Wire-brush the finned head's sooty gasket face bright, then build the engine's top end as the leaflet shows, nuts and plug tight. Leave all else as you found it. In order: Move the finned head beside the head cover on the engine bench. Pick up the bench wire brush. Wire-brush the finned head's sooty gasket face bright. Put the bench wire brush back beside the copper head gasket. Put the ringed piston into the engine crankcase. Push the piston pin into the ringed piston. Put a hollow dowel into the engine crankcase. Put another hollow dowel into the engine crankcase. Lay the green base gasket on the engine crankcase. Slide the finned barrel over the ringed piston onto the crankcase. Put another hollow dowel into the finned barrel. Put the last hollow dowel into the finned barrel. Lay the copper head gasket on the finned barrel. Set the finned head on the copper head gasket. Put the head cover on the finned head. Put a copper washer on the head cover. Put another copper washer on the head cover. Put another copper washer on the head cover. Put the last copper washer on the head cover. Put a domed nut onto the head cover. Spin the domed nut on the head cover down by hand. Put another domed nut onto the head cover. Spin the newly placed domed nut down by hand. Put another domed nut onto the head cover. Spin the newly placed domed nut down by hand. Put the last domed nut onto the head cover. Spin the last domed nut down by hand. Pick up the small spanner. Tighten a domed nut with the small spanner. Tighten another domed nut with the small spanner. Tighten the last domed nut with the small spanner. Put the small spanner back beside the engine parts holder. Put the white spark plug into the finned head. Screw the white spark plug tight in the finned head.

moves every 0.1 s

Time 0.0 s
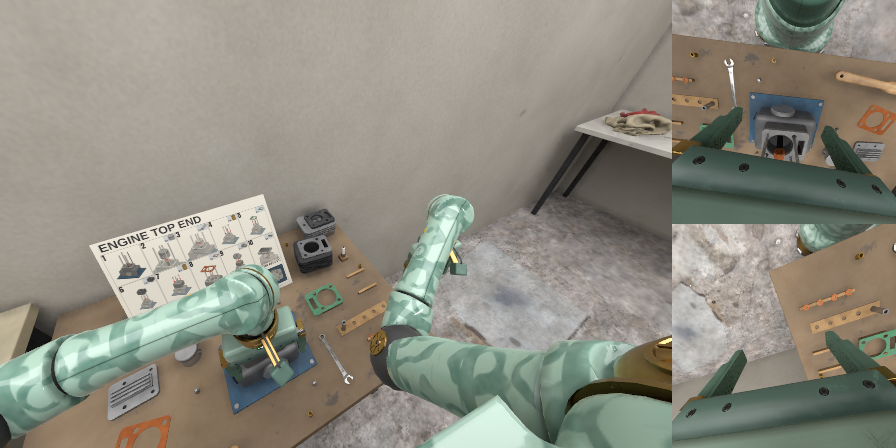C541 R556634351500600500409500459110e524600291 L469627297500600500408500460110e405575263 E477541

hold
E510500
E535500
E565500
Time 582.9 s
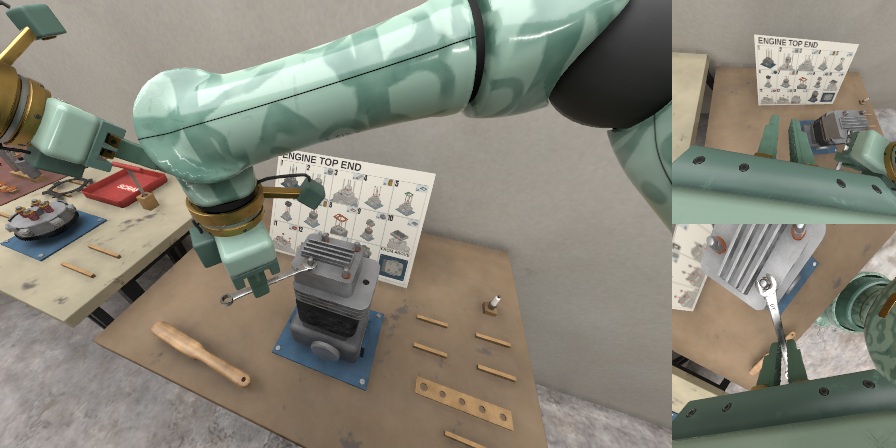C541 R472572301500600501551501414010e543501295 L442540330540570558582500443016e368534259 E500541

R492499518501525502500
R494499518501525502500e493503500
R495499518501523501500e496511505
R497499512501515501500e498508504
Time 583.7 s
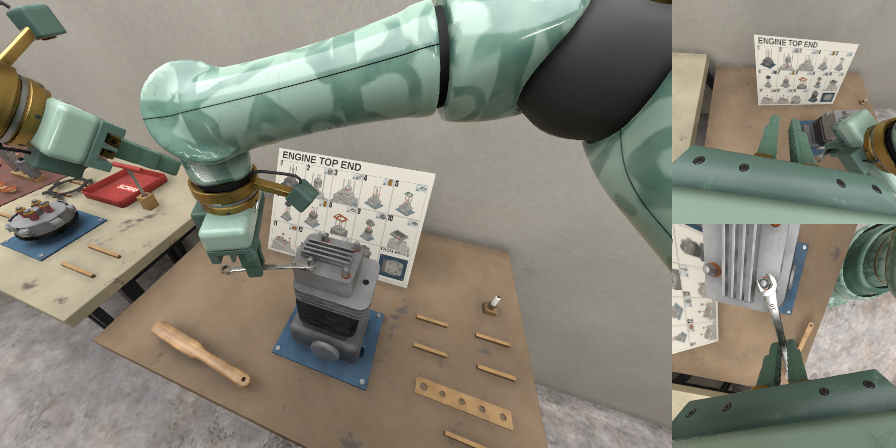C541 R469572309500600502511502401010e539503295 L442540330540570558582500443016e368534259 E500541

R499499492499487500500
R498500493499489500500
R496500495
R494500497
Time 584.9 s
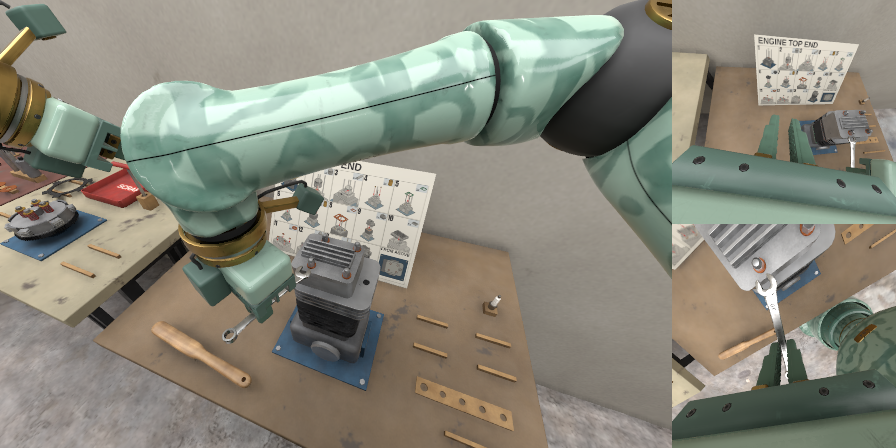C541 R476572291499600500581501441010e547507299 L442540330540570558582500443016e368534259 E500541

R523499486500469498500
R525500489500469498500
R526500492500469499500
R527499495500469499500
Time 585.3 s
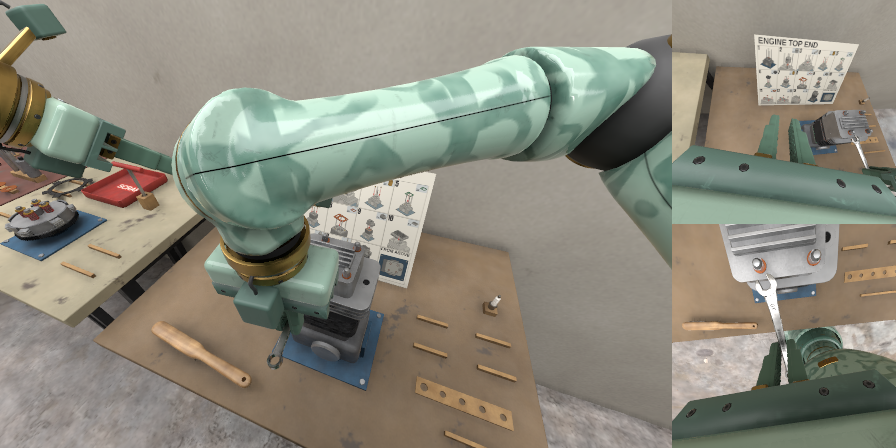C541 R486572287500600501599501483010e556512302 L442540330540570558582500443016e368534259 E500541

R527500498500469498500
R527500501500469498500
R527499504500469499500
R526499508500469499500
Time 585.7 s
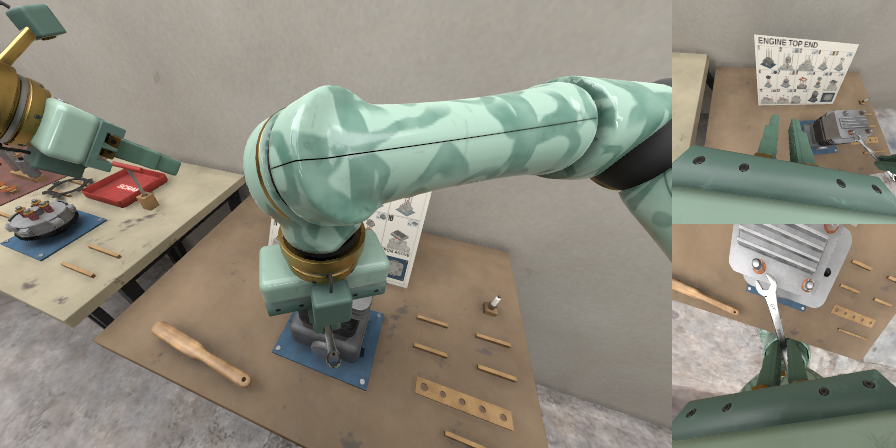C541 R498572289500600501596500528010e567518303 L442540330540570558582500443016e368534259 E500541

R525499510500469498500
R521500512500471498500
R517500514500474499500
R511499511500482499500
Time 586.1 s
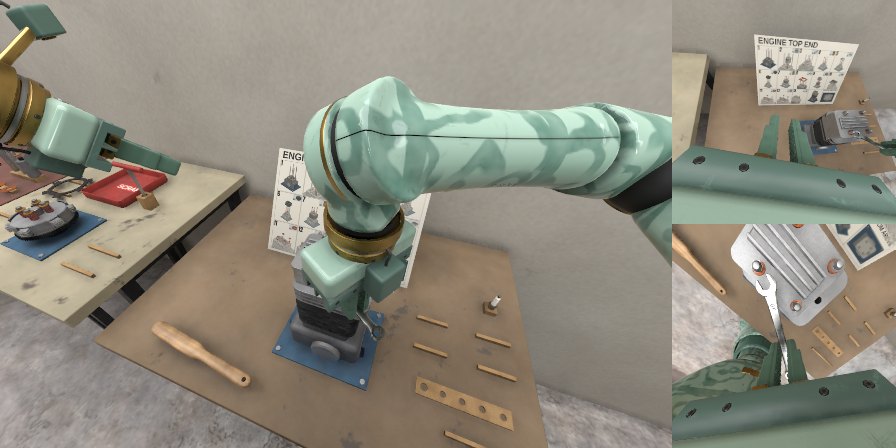C541 R506572294501600500577499564010e576526304 L442540330540570558582500443016e368534259 E500541

R505499507500490499500
R501499502500495500500
hold
R501500499501500500500
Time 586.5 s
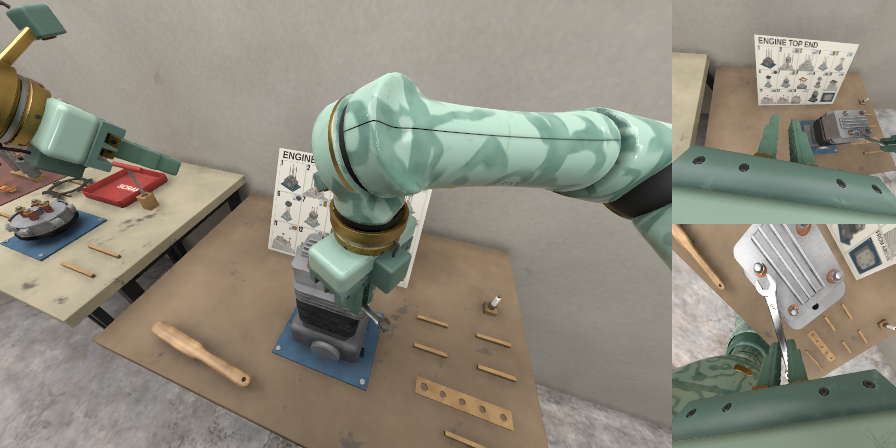C541 R507572295501600500573499569010e577527303 L442540330540570558582500443016e368534259 E500541

hold
R500499500
hold
hold
R498500499499502500500
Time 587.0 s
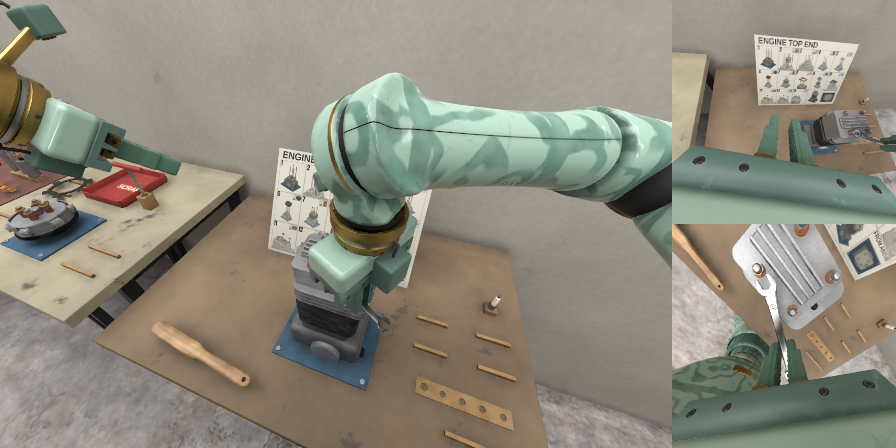C541 R507572295501600501573499568010e577527303 L442540330540570558582500443016e368534259 E500541

R497500500499503501500
R496500501
R497499502
R497499502500501500500
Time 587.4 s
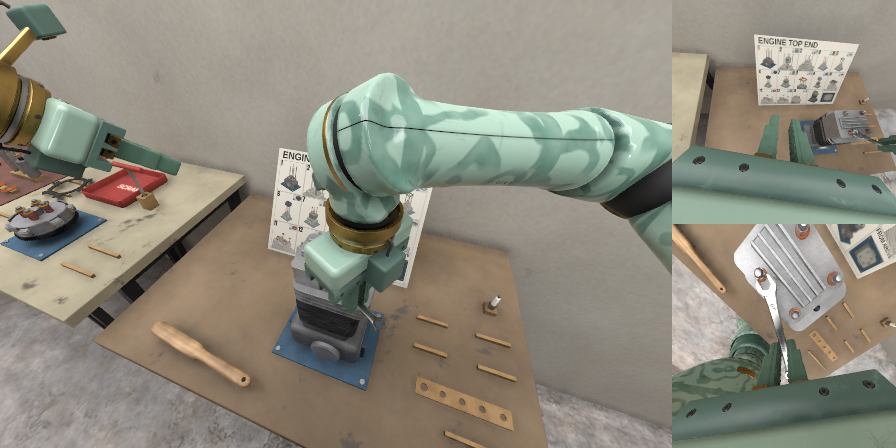C541 R505572296500600500575500566010e576527304 L442540330540570558582500443016e368534259 E500541

R496499502
R496500503
R496500503
hold
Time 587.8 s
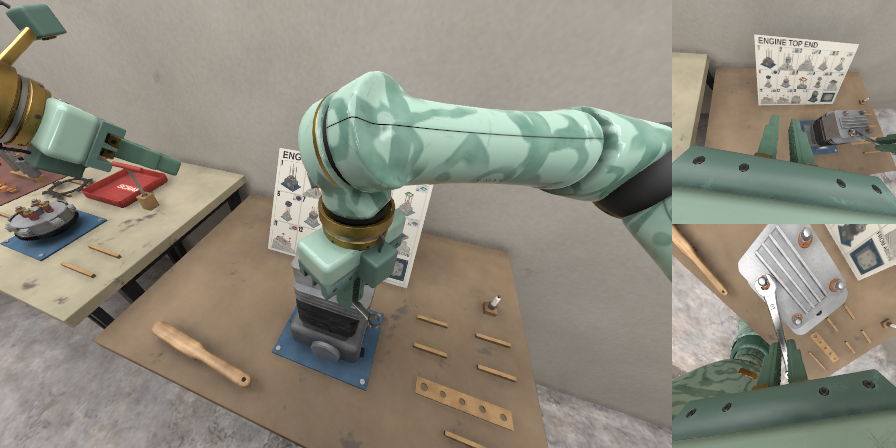C541 R504572297500600499575500566010e575527304 L442540330540570558582500443016e368534259 E500541

hold
hold
R497499497501507500500
R492499494501514501500
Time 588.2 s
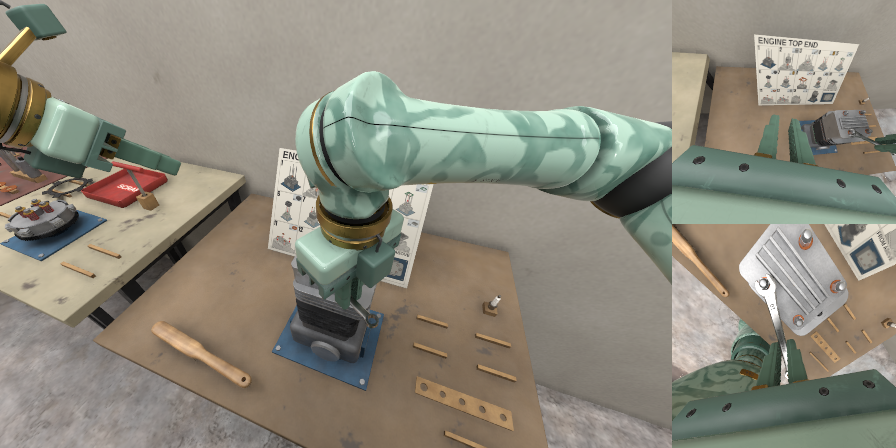C541 R503572296500600500577500563010e574527304 L442540330540570558582500443016e368534259 E500541

R488499492501520501500
R485500491500524501500
R483500492500526501500
R482500493500527501500e483491500
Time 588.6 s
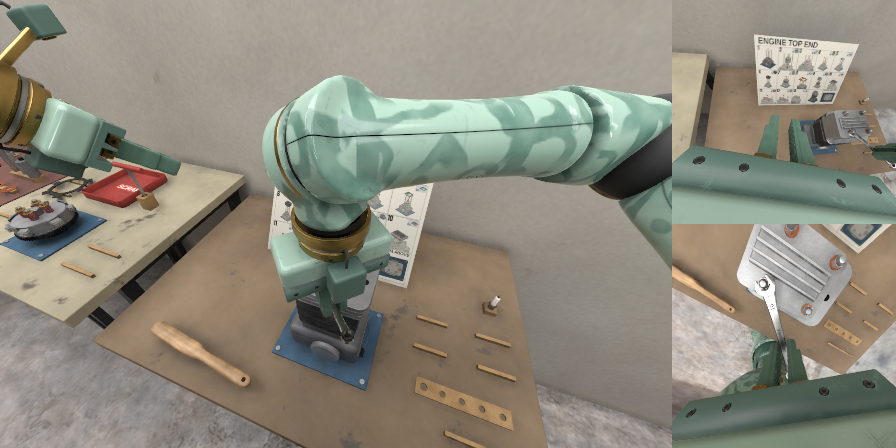C541 R498572294501600501592499540010e568520304 L442540330540570558582500443016e368534259 E500541

R481500495500527502500e483490499
R480500497500526502500e483488498
R480500499500526502500
R480500501500527502500
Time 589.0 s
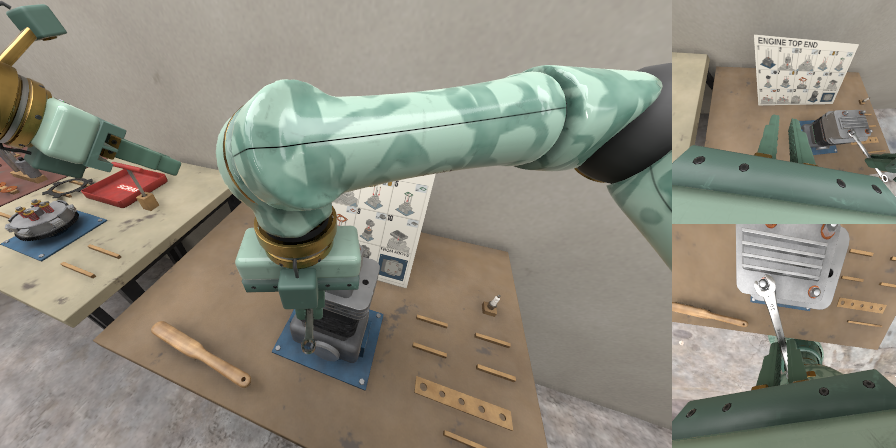C541 R490572292501600500600499499010e561516303 L442540330540570559582500443016e367534259 E500541

R480500503501527502500
R480500504501526502500
R480500506501526502500
R481500508501527502500
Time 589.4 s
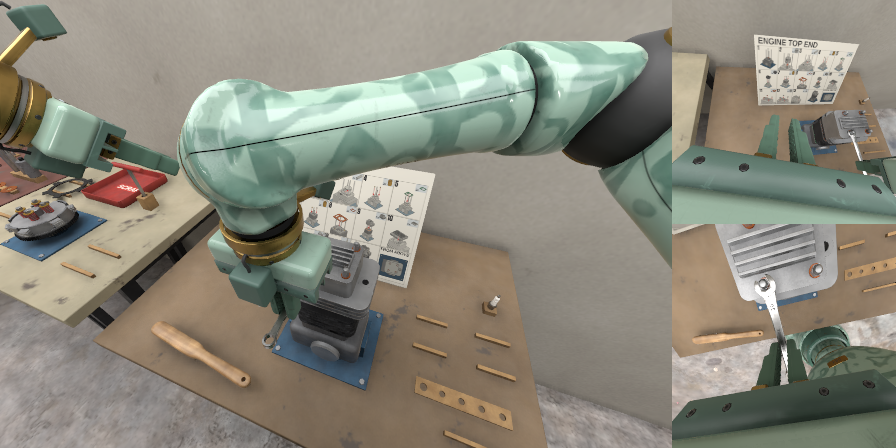C541 R482572293501600501593500462010e553511301 L442540330540570558582500443016e367534259 E500541

R482500510501527502500
R483500512501527502500
R484500514501527502500
R485500514501525501500
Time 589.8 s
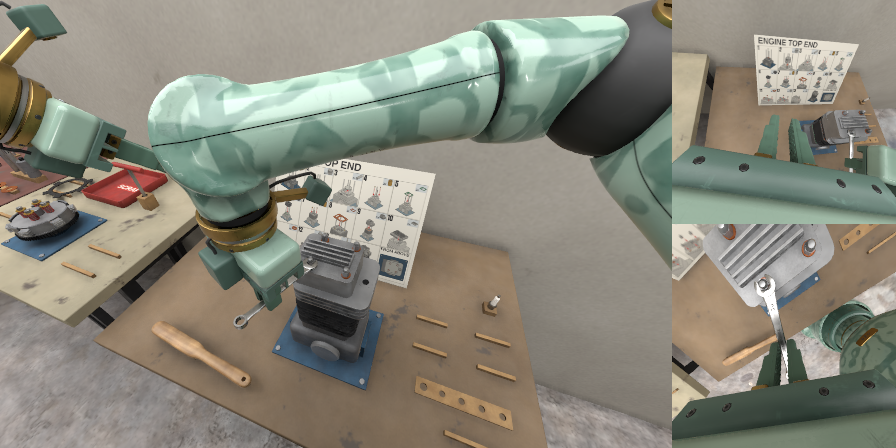C541 R476572297500600501572500431010e547507299 L442540330540570559582500443016e368534259 E500541

R490500510501516501500
R495500506
hold
hold
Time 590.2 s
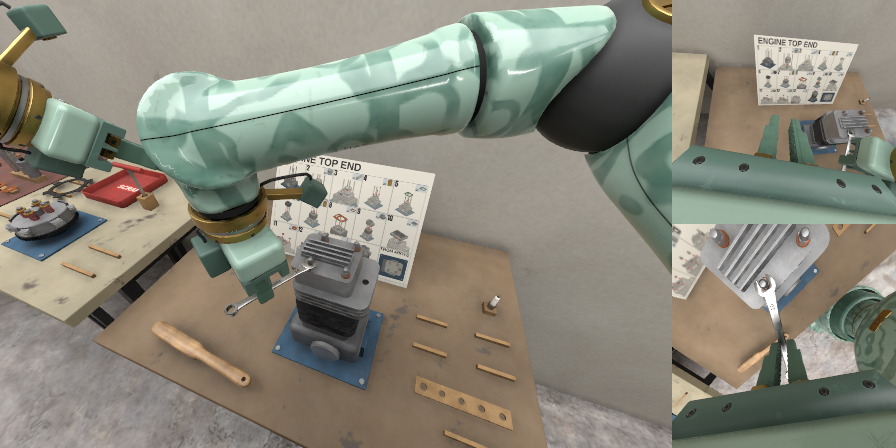C541 R474573299501600501562500422010e545506298 L442540330540570559582500443016e367534260 E500541

R498500503501502501500
R497500504501503501500
R496499505501505501500
R496499505501506501500
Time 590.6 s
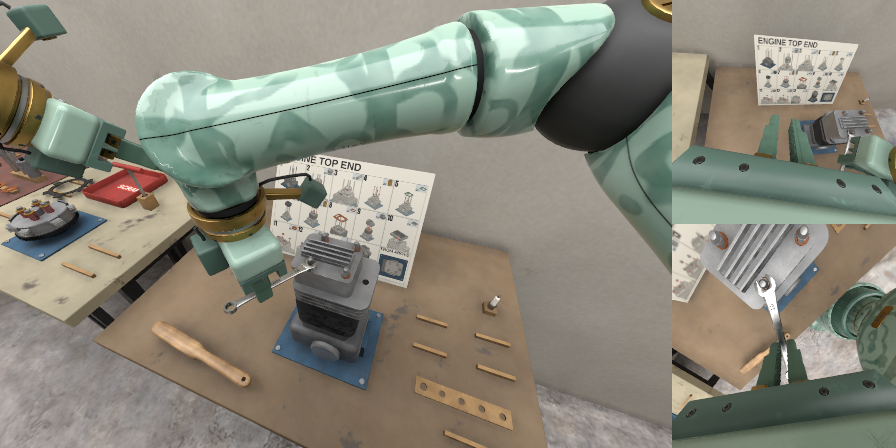C541 R474573300501600501559500419010e544506298 L442540330540570559582500443016e367534259 E500541

R496499505501506501500
R496499505501506501500
R496499506501506501500
R496499506501506501500
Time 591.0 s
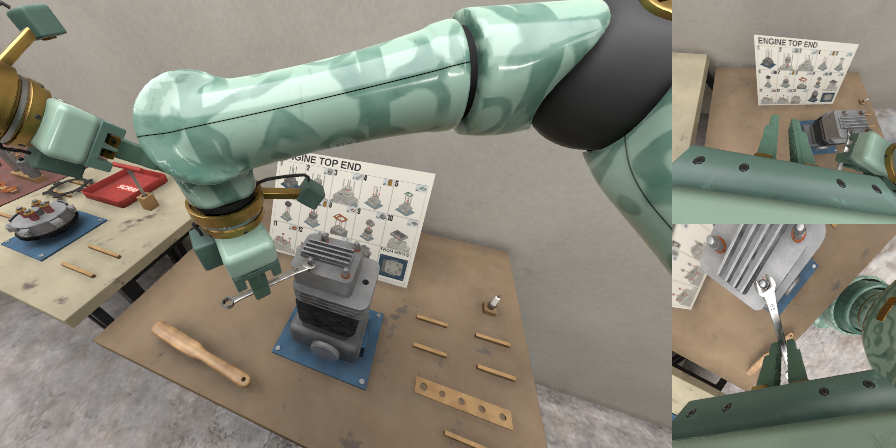C541 R473573301501600501552500415010e543506298 L442540330540570559582500443016e367534259 E500541

R496499506501506501500
R497499506501505501500
R497499506501505501500
R496499507501507501500
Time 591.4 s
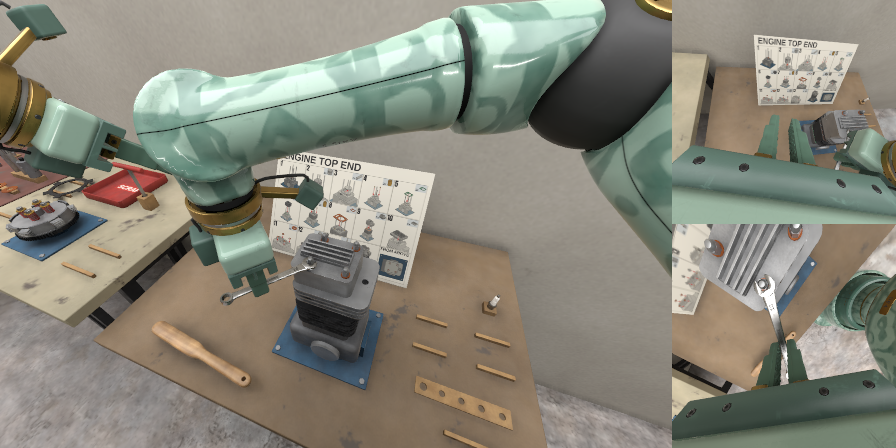C541 R472573302501600501548500412010e543505298 L442540330540570559582500443016e367534260 E500541

R499500501500499500500
hold
hold
hold
R499500501
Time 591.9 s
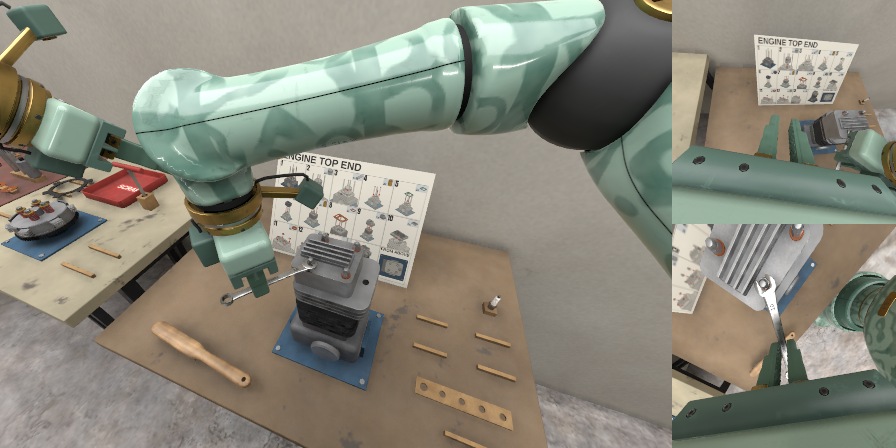C541 R472573301501600500549500413010e543505297 L442540330540570558582500443016e368534259 E500541

hold
R500500500500500501500
R501499497500494501500
R502499493500490501500
R501499493500492501500
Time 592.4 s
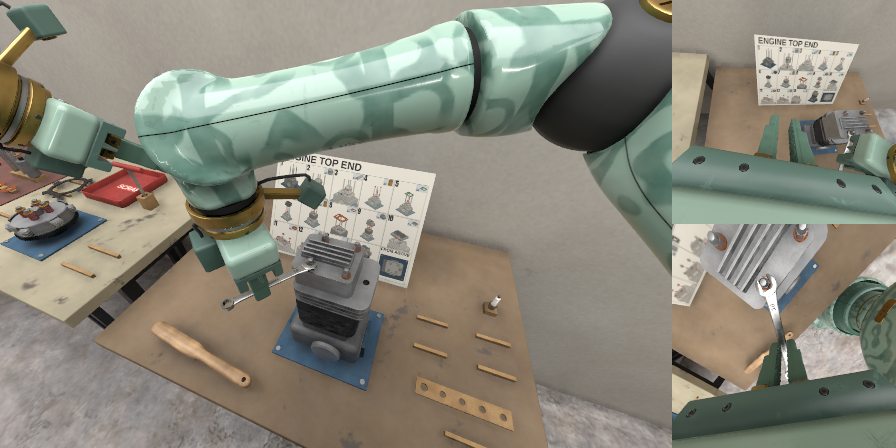C541 R473572300500600501557501418010e544506298 L442540330540570558582500443016e368534259 E500541

R498499494
R495500494
R494499494500501500500
R492495499500507500500
